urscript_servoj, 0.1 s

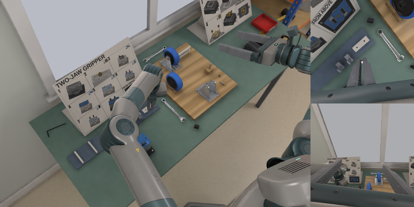R joints 83 78 -29 144 74 -81 -110, 500 -341 515, 94 17 -30, 10 -97 -24, 128. L joints 99 -5 -113 65 -71 72 32, 662 -117 95, 1 -1 -100, -54 -84 0, 7. Torso joints 657. Base. Camera 173 350 1212, 37 -38 -85, -66 -75 4
servoj([1.4466, 1.3558, -0.4996, 2.5195, 1.2875, -1.4189, -1.9270]) # right
rq_move(0) # right
servoj([1.7280, -0.0942, -1.9751, 1.1272, -1.2470, 1.2563, 0.5661]) # left
rq_move(241) # left
set_torso([0.657])
set_base([0.000, 0.000, 0.0000])

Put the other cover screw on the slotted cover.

servoj([1.4468, 1.3556, -0.4998, 2.5192, 1.2875, -1.4201, -1.9270]) # right
servoj([1.8166, -0.0041, -2.0256, 1.3410, -1.2027, 1.2034, 1.2014]) # left
rq_move(255) # left
set_base([0.000, 0.000, 0.0002])
